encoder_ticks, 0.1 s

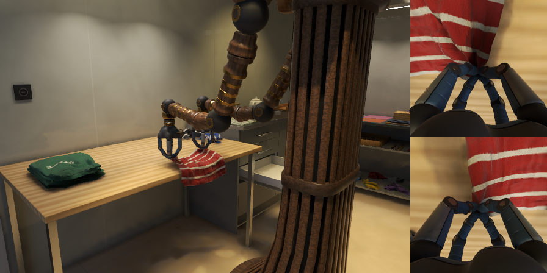R joints -26 22 24 79 -9 -99 -42, 688 -142 849, 0 0 -100, 71 70 0, 8, tips 0 -16 174, 12 0 172, -1 12 171, -10 1 171. L joints -20 22 13 78 -5 -99 -38, 690 122 849, 0 0 -100, -70 71 0, 4, tips 0 11 176, 14 -1 175, 0 -13 176, -10 3 175. Torso joints 530. Base. Camera -541 1119 1319, 67 -70 -22, -72 -69 0
1749,2299,2321,2948,1948,923,1569,8,0,-16,174,12,0,172,-1,12,171,-10,1,171,1820,2297,2191,2933,1991,924,1619,4,0,11,176,14,-1,175,0,-13,176,-10,3,175,530,0,0,2048

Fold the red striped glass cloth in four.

1749,2299,2321,2948,1948,923,1569,0,0,5,160,-17,0,151,0,-15,151,16,0,150,1820,2297,2191,2933,1991,923,1619,0,0,-14,157,-24,0,146,0,25,145,25,0,146,530,41,-1,2047
